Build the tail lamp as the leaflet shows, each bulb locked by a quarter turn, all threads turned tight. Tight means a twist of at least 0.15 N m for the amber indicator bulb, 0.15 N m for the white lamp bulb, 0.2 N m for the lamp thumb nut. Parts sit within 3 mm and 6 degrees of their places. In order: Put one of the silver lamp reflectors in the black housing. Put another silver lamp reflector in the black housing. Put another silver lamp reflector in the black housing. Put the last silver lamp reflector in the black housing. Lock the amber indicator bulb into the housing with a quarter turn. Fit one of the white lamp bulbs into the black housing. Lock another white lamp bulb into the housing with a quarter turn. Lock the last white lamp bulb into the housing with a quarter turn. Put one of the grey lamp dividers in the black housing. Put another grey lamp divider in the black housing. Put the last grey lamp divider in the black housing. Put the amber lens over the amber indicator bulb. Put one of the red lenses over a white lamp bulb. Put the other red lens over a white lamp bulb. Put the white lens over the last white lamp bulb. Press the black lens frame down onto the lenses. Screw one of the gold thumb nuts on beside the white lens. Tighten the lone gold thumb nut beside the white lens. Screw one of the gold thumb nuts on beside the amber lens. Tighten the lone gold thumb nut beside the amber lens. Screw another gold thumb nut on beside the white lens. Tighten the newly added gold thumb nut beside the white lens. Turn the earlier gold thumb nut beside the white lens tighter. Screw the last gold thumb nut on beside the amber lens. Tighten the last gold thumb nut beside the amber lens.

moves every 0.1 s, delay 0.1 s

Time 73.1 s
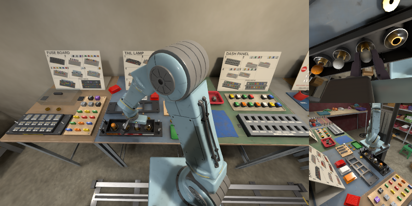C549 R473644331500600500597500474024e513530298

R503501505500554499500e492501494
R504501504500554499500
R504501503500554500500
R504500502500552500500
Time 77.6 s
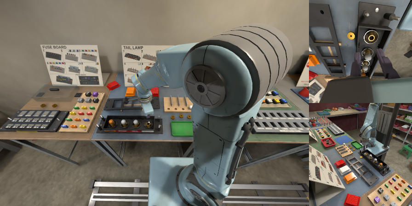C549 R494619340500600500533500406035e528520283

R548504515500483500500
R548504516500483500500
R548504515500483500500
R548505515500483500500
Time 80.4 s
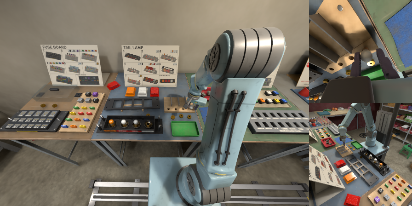C549 R559635360500600500590500457033e546526305

hold
hold
hold
R500495500
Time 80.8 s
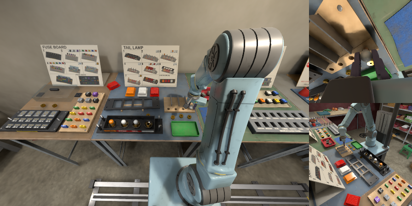C549 R560635360500600499590500457024e546526305

R500484500
R500470500
R499456500
R499456489
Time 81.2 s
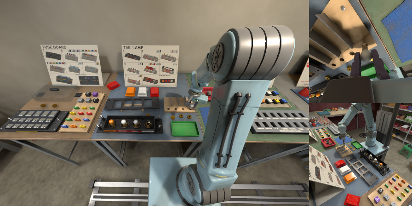C549 R560628360500600500590500457024e546524300

R500468471
R500483463
R500493467
R499499479
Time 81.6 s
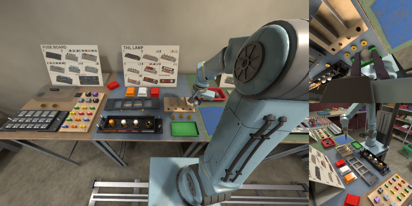C549 R559614350500600500590500457024e548518283

R500500491
R500500498
hold
hold
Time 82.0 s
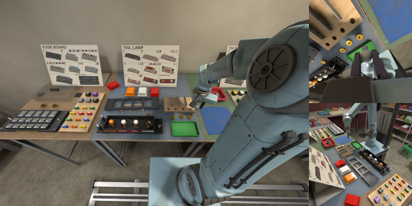C549 R559614344500600499590500457024e549517278

B500502500
B500509500
B500519500
B500529500
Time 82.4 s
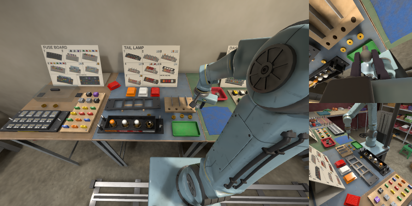C549 R559614344500600499590500457024e549517278

B500537500
B500545500
B500552500
B499558501
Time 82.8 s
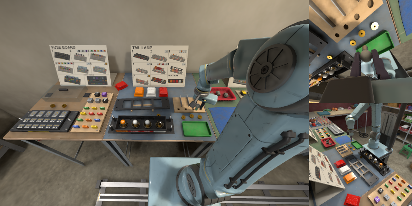C549 R559614344500600499590500457024e551517278

B499561501
B500565500
B500566500
B500565500
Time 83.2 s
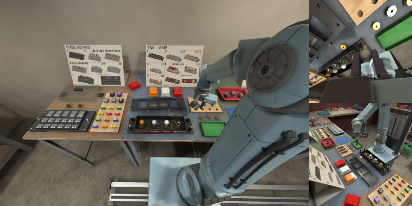C549 R559614344500600499590500457024e552517278

B500563500
B500560500
B500557501
B500551501
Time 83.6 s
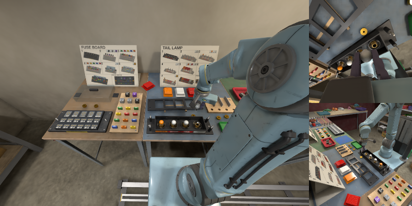C549 R559614344500600499590500457024e552517278

B500543500
B500535500
B500526500
B500517500
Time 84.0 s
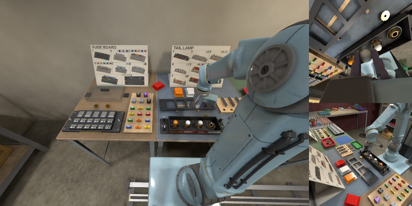C549 R559614344500600499590499457024e550517278

hold
hold
hold
hold
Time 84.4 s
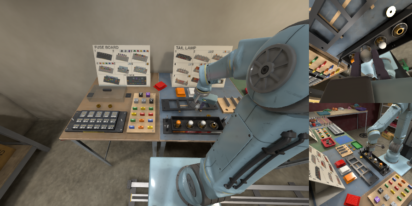C549 R559614344500600499590500457024e548517278

hold
hold
R506500496500493500500
R514500491500485500500
R524500485500475500500
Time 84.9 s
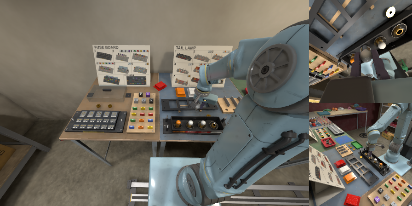C549 R560614344500600499592499461024e549517277

R531500480500467500500
R533499478500464500500
R533499478500464500500
R532501479500464500500
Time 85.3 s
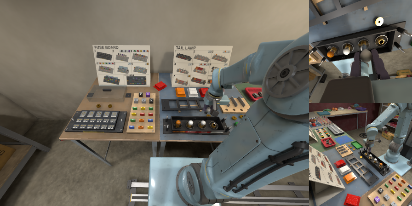C549 R572614336500600500600500505024e551516272

R528510481501468500500
R523519485500474500500
R514522491500484500500
R506521497
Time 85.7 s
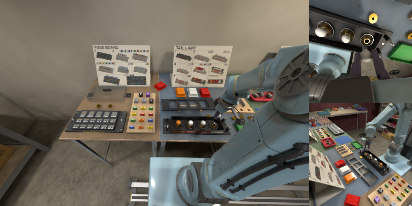C549 R584618328500600500587500550024e553516272

R501513499
hold
R499500500
hold
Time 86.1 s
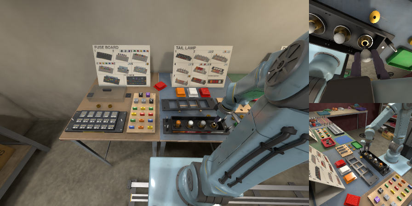C549 R586624327500600500584500554024e554517276

hold
hold
R501505499
R503511499
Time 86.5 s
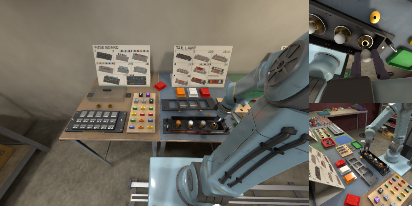C549 R586624327500600500584500554024e554517276

R503513499
R502513499
R500512499
R500510500
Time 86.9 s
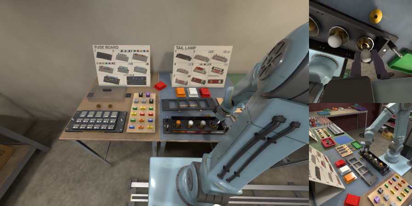C549 R587630326500600500584500554024e555518281

R500509500
R500509500500503500500
R499505502500521500500
R499502504500541500500
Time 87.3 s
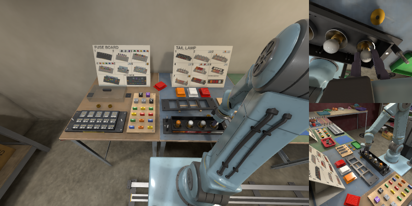C549 R587633326501600500587499549024e556519285

R499502506499551500500
R500502506499554500500
R501501506500555500500
R502501506500554500500e491504513
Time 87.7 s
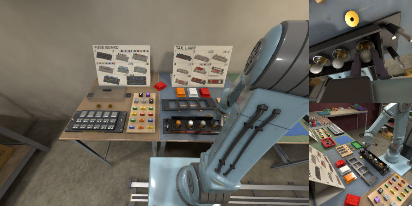C549 R586633329500600500597499476024e554519288

R504501505500554500500
R504501504500554500500
R505501504500555500500
R505501503499553500500
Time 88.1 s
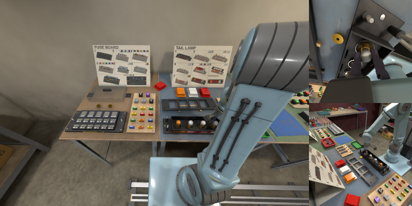C549 R588634330500600500550500413025e550521292

R504499501500536501500
R501497501
R500497501500504500500
hold
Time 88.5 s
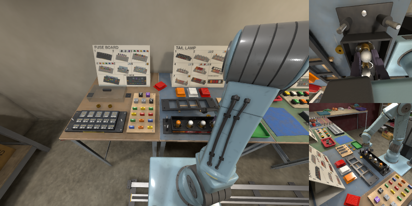C549 R589633331500600500512500401024e548522295

hold
R500497501500502500510
R500497501500502500508
hold
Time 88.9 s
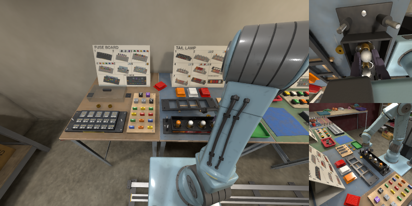C549 R589633331500600500511500401029e548522295

hold
R500499500
R499492501
R498484502
R490477501500497500503
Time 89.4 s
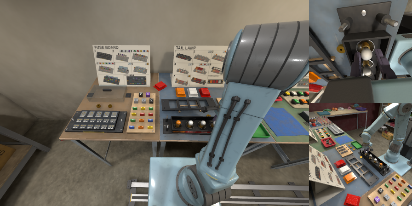C549 R589631331500600500510500401032e547521293

R478474501500493500503
R465483500500490500500
R455496500500487500500
R449502500500485500500
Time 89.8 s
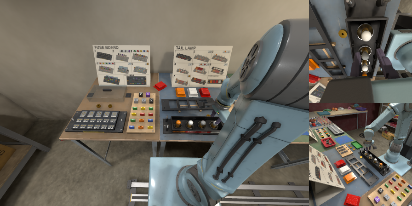C549 R580622332500600500519500402035e547517280

R449502499500485500500
R450502499500486501500
R450502500500486501500
R450502500500486500500
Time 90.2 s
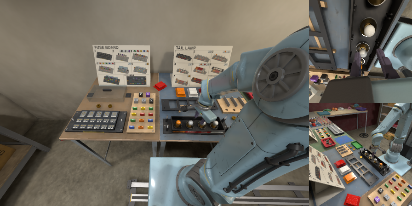C549 R558623332500600500540500408035e547516273

R452502500500486500500
R462502500500489501500
R473501500500492501500
R487500500
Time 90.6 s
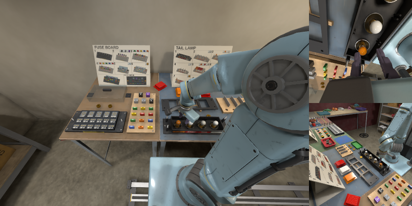C549 R538624332500600500557500418035e544516273

R496500500
hold
R500500500
R500501500
R500506501
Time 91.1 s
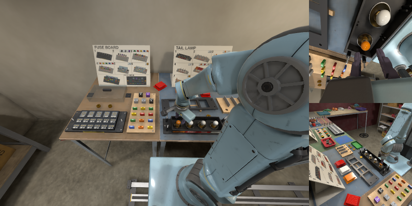C549 R534624332500600500560500420035e543516273

R500513502
R500517502
R500517500e483504514
R501514499e486504510
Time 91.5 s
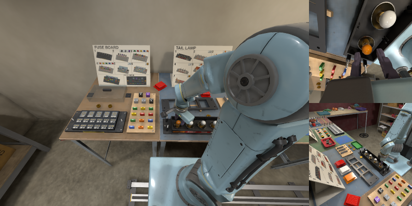C549 R534629332500600500560500420035e539517278

R501511498500499500479e493503507
R502506498
hold
hold
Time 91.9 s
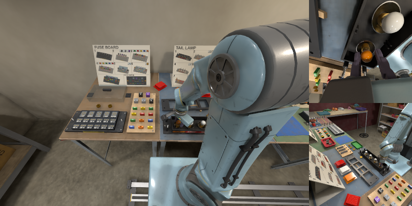C549 R535633332499600500561500420027e535518281

hold
hold
R500500501500502500500
R501500501500514500500
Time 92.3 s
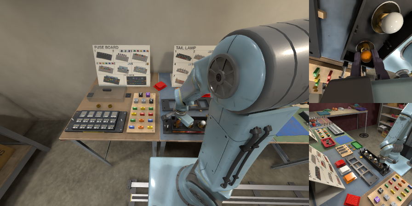C549 R535633332500600500561500421024e535518281

R502500502500528499500
R502500502500535499500
R503500502500536500500
R502500501500524500500
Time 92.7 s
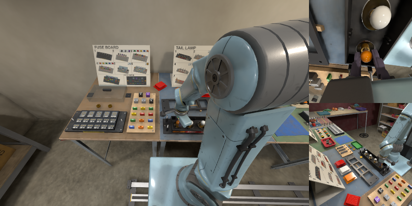C549 R536633332500600500532500405025e534519281

R501500501500510500500
hold
hold
R500500501500502500500
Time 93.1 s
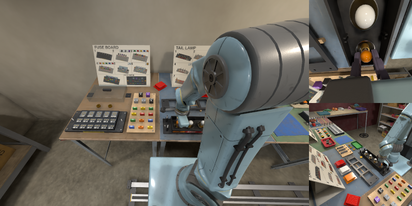C549 R536633332500600500511500401024e533519281

R500500501500504500500
hold
hold
R500500502501509500500
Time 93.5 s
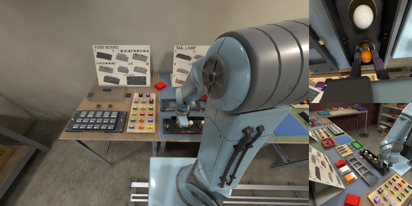C549 R536633332500600499508499400024e533519281

R501500502501515500500
R501500501500511500500
hold
hold
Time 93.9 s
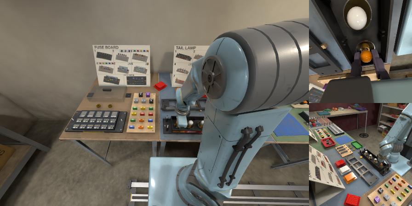C549 R537633332500600500495500400024e533519281

R500500502500502500510
R500500502500502500508
hold
hold
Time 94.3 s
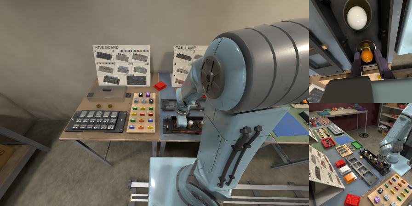C549 R537633333500600500494500400033e533519281

R500499500
R500491501
R500481502
R504468502500498500500
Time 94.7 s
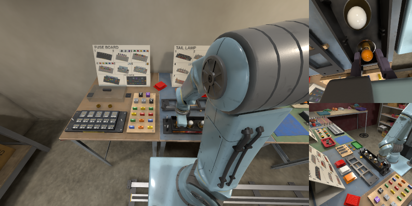C549 R537632333500600500493500400032e534518280

R510460505500495500500
R524472510500488501500
R536491516500481500483
R542501518500478500500
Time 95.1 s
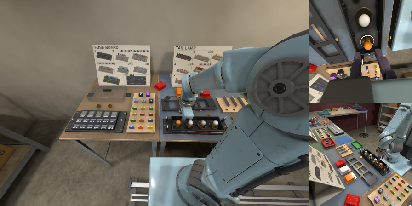C549 R542618335499600500502500400032e545516272

R542503517500478500500
R543504519500478500500
R544505519501477500500
R545504519501476500500
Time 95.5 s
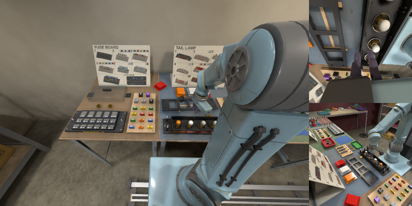C549 R561619343499600499535500406015e540518282

R546504520501476500500
R547504521500475499500
R547504520500475499500
R548504520501475500500
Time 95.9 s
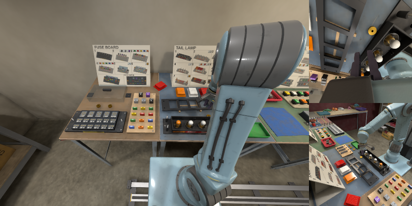C549 R581621351500600499566500425015e543522297

R548505520501475500500
R547504520501475500500
R547504520500475500500e527517527
R547504520500475499500e528518525
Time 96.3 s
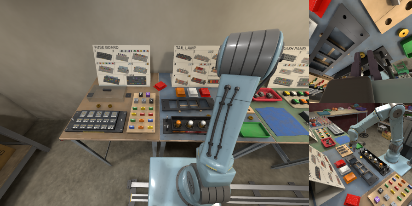C549 R602623360499600500589500455015e554529310

R546504520501475499500e531518522
R541503517501478500500
R530502513501484500500
R518501508501491500500
